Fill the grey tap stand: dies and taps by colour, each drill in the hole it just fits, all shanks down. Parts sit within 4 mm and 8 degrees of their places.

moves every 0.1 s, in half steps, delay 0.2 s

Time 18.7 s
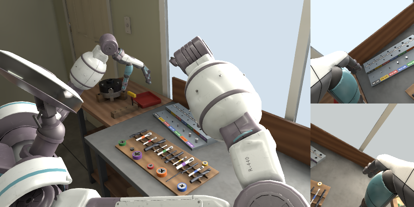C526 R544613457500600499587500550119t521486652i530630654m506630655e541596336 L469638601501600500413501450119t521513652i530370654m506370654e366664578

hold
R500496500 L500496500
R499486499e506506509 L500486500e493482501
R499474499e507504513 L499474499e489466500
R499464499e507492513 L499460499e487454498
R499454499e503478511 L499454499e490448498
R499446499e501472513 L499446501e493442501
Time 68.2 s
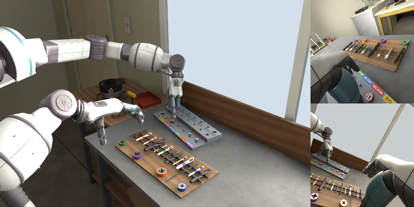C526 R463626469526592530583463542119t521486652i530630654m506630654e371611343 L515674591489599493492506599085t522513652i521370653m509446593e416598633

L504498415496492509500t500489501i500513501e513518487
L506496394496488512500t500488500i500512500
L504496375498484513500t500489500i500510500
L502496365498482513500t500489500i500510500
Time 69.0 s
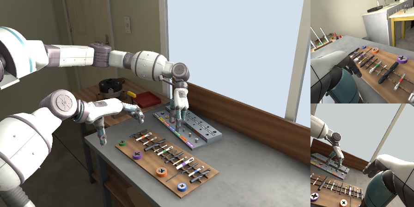C526 R463626469526592529583463542119t521486652i530630654m506630654e371611343 L516673548477597488472506596047t522489653i522398655m509446593e424608625

L500494360507470499500t500490500i500505500
L501494360509468496500i500504500
L500496360508464493500t500499500i500504500
L500496361509462491500i500501500
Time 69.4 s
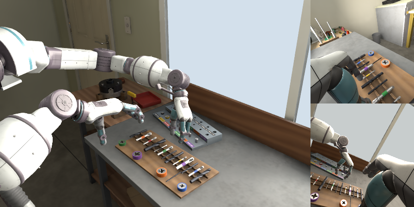C526 R463626469526592529583463542119t521486652i530630654m506630654e372611343 L517671516480597488450500587029t522476653i522407655m509446593e429613618

L498496360512460488500t500499500i500501500
L499496359514460485500t500496500i500504500
L500502361513458482500t500490499i501509499m500500497
L500510370512458481500t500499500i500501500m500500501e545552404
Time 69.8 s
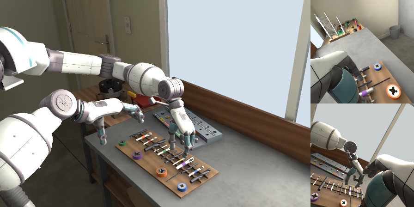C526 R463626469526592529583463542119t521486652i530630654m506630654e372611343 L517671491488599492431497572028t522476653i522409655m509446593e438620606

L498520392512462481500i500497500m500500501
L498528419510470485500
L498538454508480488500
L498540481506488492500
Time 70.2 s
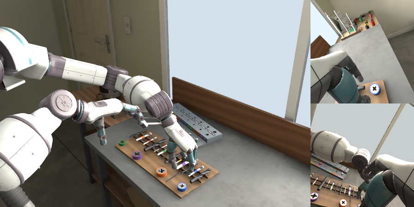C526 R463626468527592530583462542119t521486652i530630654m505628655e371611342 L517674469499600496415501552026t521474653i522410655m509446593e445630589

L501530498504494496500
hold
hold
hold
